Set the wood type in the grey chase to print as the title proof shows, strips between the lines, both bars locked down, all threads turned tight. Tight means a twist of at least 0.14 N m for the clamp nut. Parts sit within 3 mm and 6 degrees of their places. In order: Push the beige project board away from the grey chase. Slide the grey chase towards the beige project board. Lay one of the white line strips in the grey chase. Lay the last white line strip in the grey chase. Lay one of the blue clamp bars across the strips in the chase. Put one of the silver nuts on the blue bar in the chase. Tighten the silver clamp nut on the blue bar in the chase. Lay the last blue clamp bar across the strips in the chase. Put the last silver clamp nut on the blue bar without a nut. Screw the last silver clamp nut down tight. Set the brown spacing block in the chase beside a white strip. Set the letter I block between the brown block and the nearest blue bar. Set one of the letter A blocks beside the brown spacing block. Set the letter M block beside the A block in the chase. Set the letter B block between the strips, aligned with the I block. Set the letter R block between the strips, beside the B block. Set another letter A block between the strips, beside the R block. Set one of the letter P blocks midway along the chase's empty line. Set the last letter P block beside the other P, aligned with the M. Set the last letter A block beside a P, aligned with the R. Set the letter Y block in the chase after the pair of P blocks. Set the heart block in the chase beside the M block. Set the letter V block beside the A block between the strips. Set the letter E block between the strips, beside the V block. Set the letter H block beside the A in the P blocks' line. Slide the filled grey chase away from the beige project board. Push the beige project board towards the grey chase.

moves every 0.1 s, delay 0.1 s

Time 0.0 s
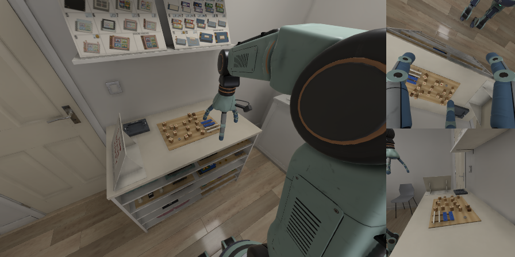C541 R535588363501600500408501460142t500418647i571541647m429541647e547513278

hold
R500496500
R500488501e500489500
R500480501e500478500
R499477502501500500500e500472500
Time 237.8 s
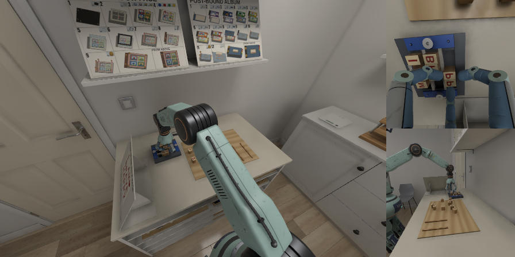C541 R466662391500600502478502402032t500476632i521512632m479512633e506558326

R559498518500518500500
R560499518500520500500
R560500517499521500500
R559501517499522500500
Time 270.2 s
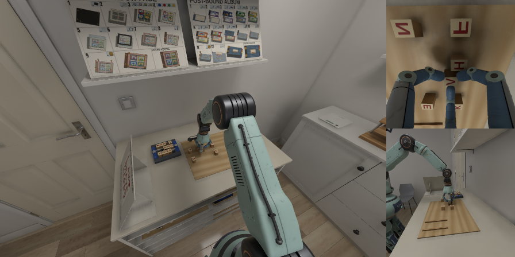C541 R520671399500600500517500598026t500479633i518511633m482511633e534552334

Rt500504498i495497497m506497497
hold
Ri495497497m506497497
Rt500505498i494497497
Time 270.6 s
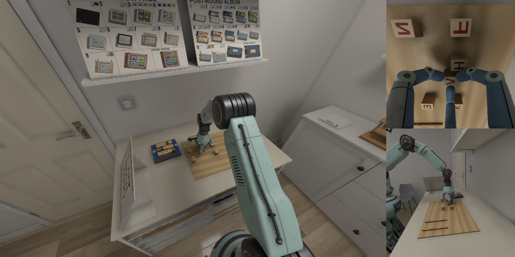C541 R520671399500600500517500598025t500479632i517510632m483510632e534552334

Rt500505497i493496496m507496496
R500498500
R500494500t500506496i491495495m508495495
R498484500500495500500t500505497i493496496m507496496
R495471500500487500500
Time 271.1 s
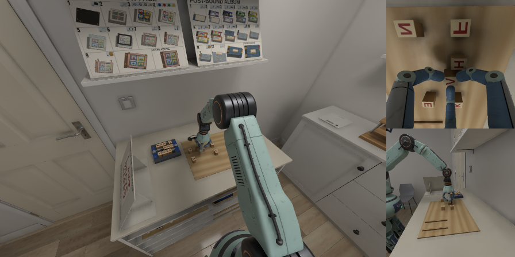C541 R520669399500600500516500599025t500479632i517510632m482510632e534552334

R485468499501474500500
R471474499501461500500
R462484499501452500500t500506497i492495495m509495495
R460493499502450500500t500507496i491495494m510494494
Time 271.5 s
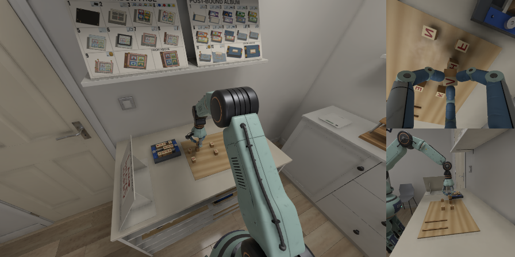C541 R511656399500600501470499595025t500479632i517510632m482510633e531546329

R462498498502450500500i490494494
R465500498502451499500
R466500499502450499500
R466500499502451499500
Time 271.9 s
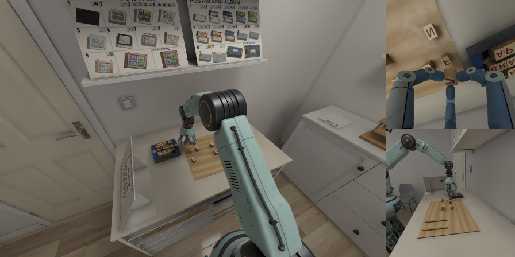C541 R494656398499600503412498548025t500479632i517510632m482510633e524547328

R466500498503450499500
R466500498503449499500
R465500499503449498500
R464501498503450498500
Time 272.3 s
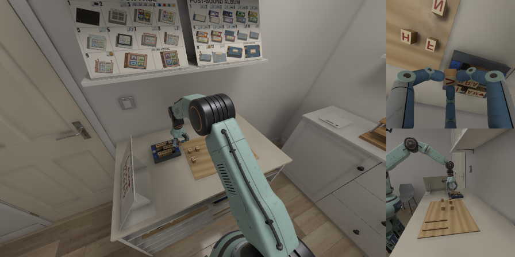C541 R479655397498600505404500474025t500479633i517510632m482510633e517550327

R462501498503450497500
R461500498503450497500
R460503498503453497500
R461506498503458498500
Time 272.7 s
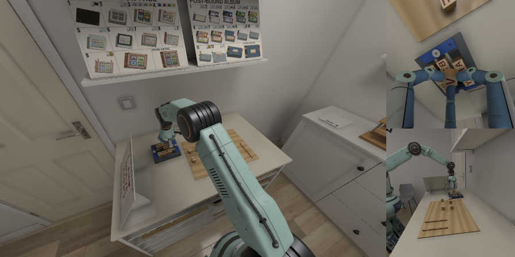C541 R460656396498600508456506410025t500479633i517510632m482510633e506558326

R470508499502468498500
R484508500502482499500
R494506500501492500500
hold
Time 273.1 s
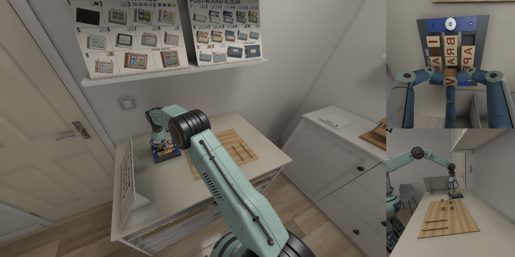C541 R452659396497600509487509401025t500479633i517510632m482510633e502564326

hold
R500500500
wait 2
R500504499501499500500
R500508498
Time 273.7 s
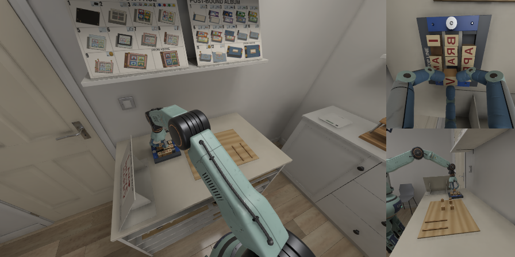C541 R451659396497600509487509401025t500479633i517510632m482510633e502564326

R501510499
R502509500500500501500
R502507501
R502506501
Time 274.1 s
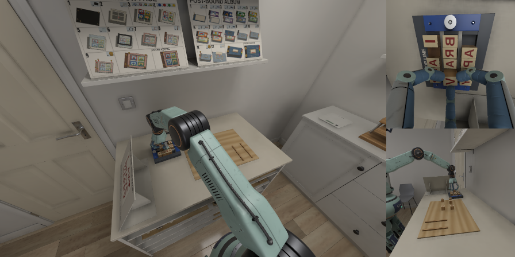C541 R452664396496599510488509401025t500479633i517510632m482510633e502565327

R501507501
R501506500
R501503499
R501502499
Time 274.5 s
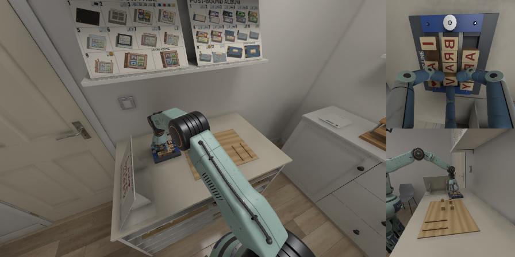C541 R452666396496599510488509401025t500479633i517510632m482510633e502566327

R500502500498500499500
R499503501495500498500i492494495m508495495
R499504503494500497500t500505497i494495496m507496496
R499504503494500497500
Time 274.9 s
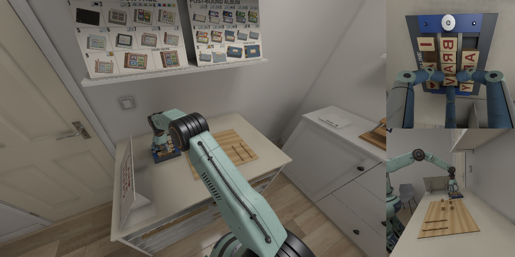C541 R453667396498600506488506401025t500479632i517510633m482510633e501569328

R499503501
hold
hold
hold
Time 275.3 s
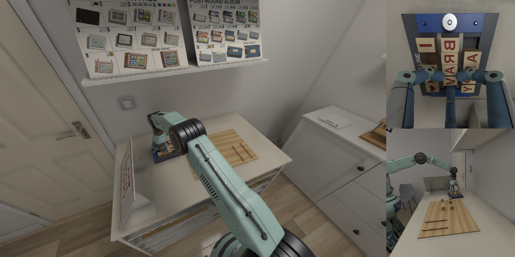C541 R452668396500600501488501401025t500479633i517510633m483510633e500575330

hold
Rt500503498i497498498m503498498
Rt500501500i499500500m501500500
Rt500498500i502501500m498501500
Rt500497500i503501500m497502500
Ri503502500
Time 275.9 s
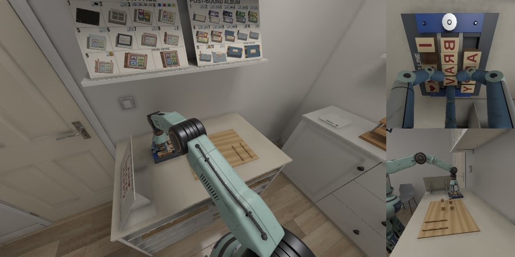C541 R452668396500600501488501401026t500478633i518510633m482510633e500575330

Rt500499500
hold
hold
R500495500500501500500t500499500i501501500m499500500
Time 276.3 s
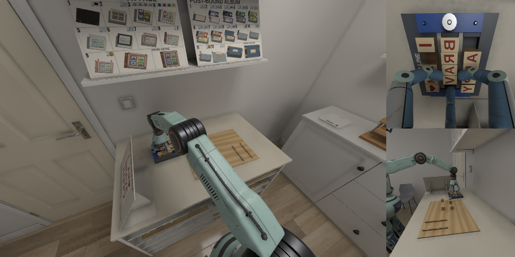C541 R452668396500600501488501401031t500476633i520512633m480512633e500575330

R503490500500504500500
R518485499500516500500
R534484499499529500500
R545488498499540501500
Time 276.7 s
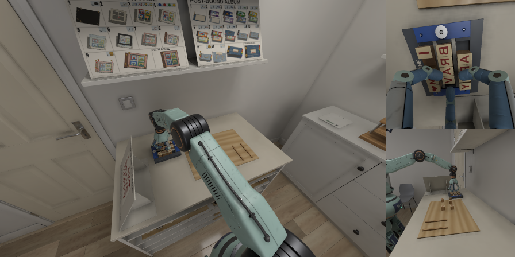C541 R458663396500600501471501404033t500476633i521512633m479512633e502570330

R549495498500547501500
R550498498499550500500
R547499498499550500500
R544499498499549500500
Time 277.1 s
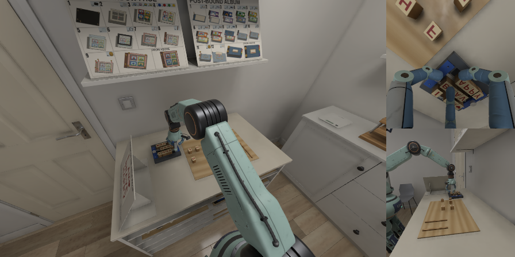C541 R479661395499600501416500446033t500476633i521512633m479512633e513556329

R544499498499550499500
R542500498499549499500
R541501498499549500500
R541500498499550500500
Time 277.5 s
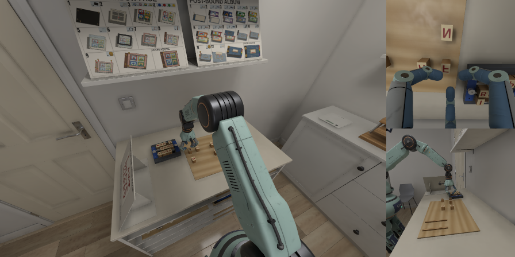C541 R498661395500600501402500519033t500476633i521512633m479512633e523549328

R542500498499550500500
R544500498499550500500
R545500498499549500500
R548500497500550499500
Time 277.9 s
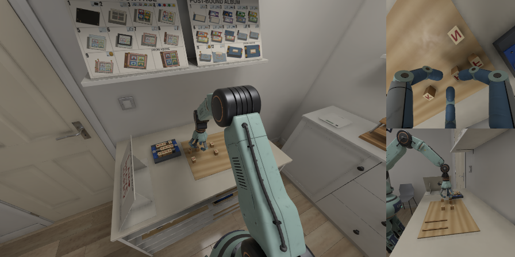C541 R517661394499600500443500582033t500476633i521512633m479512633e532545328

R550502497500549499500
R546505498499541500500
R539509499499533500500
R524510499500521499500
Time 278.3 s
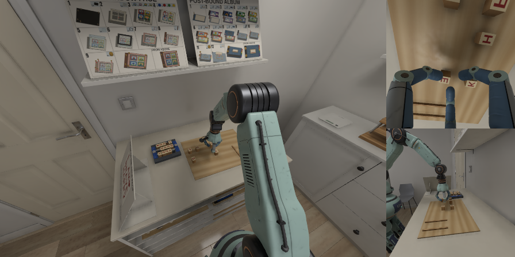C541 R538663393499600500507500600033t500476633i521512633m479512633e542542328

R510508499500510499500
R503505499500504500500
hold
hold
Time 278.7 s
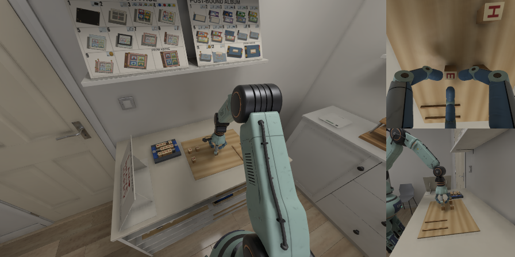C541 R543666392500600500523500597033t500476633i521512633m479512633e545544330

hold
R499504500
R499509500500500499500
R500510500
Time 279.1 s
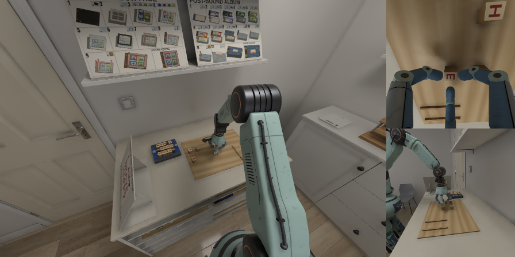C541 R542667393500600500523500597033t500476633i521512633m479512633e545544330

R500508500
R500506500
R500504500
R500502500
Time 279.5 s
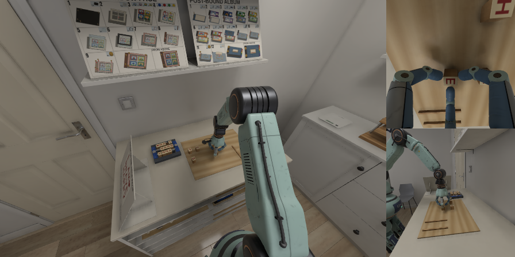C541 R542671392500600500523500597033t500476633i521512633m479512633e545546332

R500501500
Rt500505500i495497500m505498500
hold
Rt500505500m505498500
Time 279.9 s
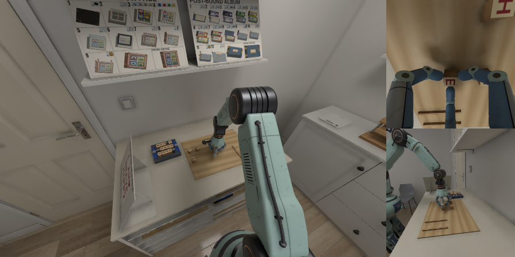C541 R542671393500600500523500597029t500478633i519511633m480511633e545546332

Rt500499500i499499499m501499499
Rt500502498i496497497m505497497
Ri495497496m505497496
Rt500503498m505497497
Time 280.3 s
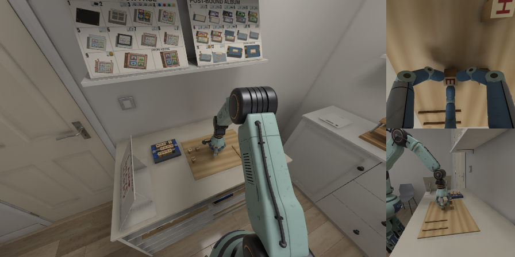C541 R542671393500600500523500597025t500479632i518510632m482510633e545546332

Ri495498498
Rt500504498m505497497
Ri494497497m506496497
Rt500505497m507496496
R500500500t500506497i493496496m508495496
R500496500500499500500
R499489500500496500500t500507496i491495495m509494494
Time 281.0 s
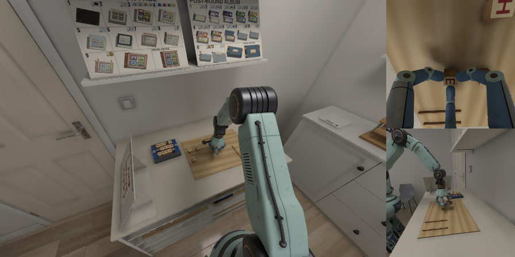C541 R542670392500600500522500598025t500479632i517510632m483510633e545546331

R491475500501485500500
R480465501501472500500
R464469500501460500500
R450481501502453500500
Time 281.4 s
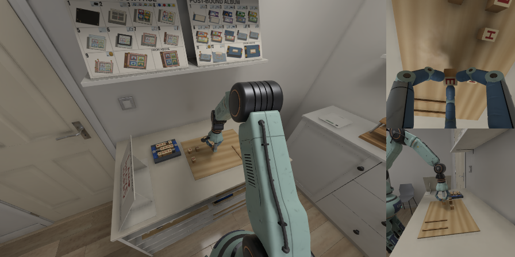C541 R536659393500600501492499600025t500479632i517510632m482510633e543541327

R445491501502450500500
R447498500502449499500
R449500501502449499500
R451500501502450499500
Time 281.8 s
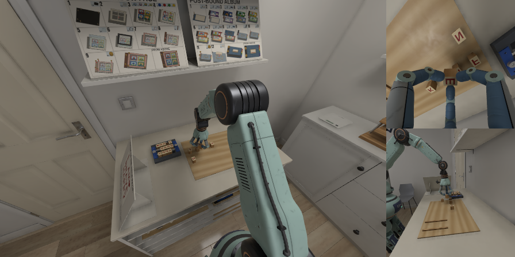C541 R513656393500600504425497566025t500479632i517510632m482510633e533540324

R453500501502450499500
R453501500503449498500
R452501500503449498500
R451500500503450498500
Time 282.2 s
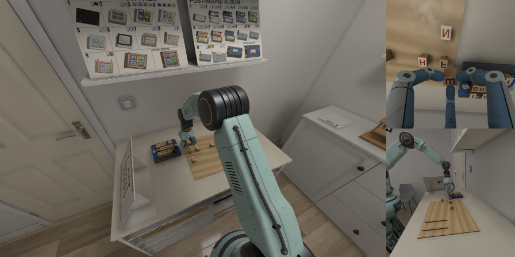C541 R491656393499600506400499494025t500479632i517510632m482510633e523543324

R450500501503449497500m510493493
R448501501503449497500
R445501500504450497500
R443502500504451497500
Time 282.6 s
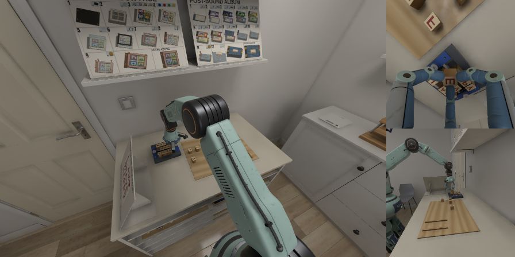C541 R469656393498600508432505427025t500479632i517510632m482510633e513550324

R448505500503458497500
R457507501502469498500
R472508501502480499500
R488508500501491500500
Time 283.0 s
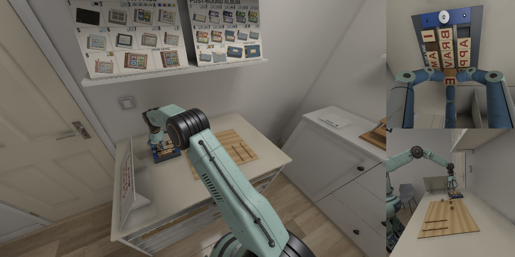C541 R447659393497599511486510402025t500479632i517510632m482510633e500563324

R497504500501497500500i493495496m508494494
Rt500505497i494496497m507495495
R501500500500500501500
hold
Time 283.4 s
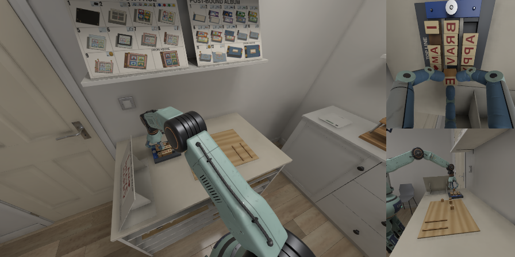C541 R446660393497599511489511401025t500479632i517510633m482510633e499564324

hold
R500500500
hold
R500503500499500500500
R501506500498500499500
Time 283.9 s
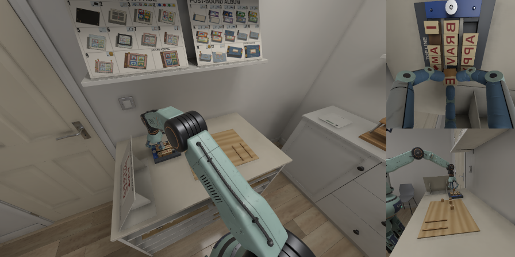C541 R446660393496599511488510401025t500479632i517510633m482510633e499564325

R502508501
R503508502
R503508501
R502507501
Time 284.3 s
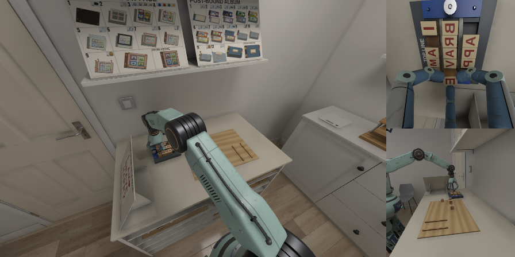C541 R447663394497600509489509401025t500479632i517510633m482510633e499567326

R501506501
R501505500
R501503499
R501502499499501500500
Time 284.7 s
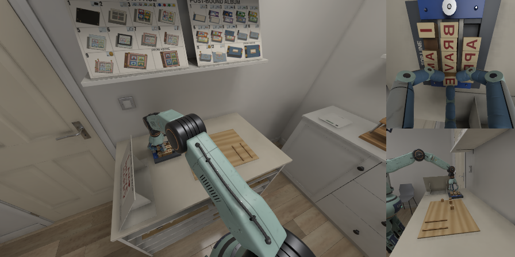C541 R448666394497600509489509401025t500479632i517510633m482510633e499568326

R500502500497501499500
R499503502494500498500
R498505504493500497500
R497505504493500497500
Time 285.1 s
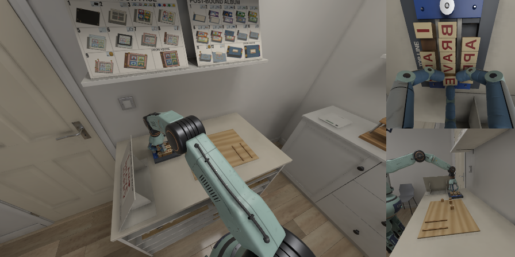C541 R448667394499600503488503401025t500479632i517510633m482510633e498575329

R498503501495499498500
R500501500
R501500500500500500500
R500500500
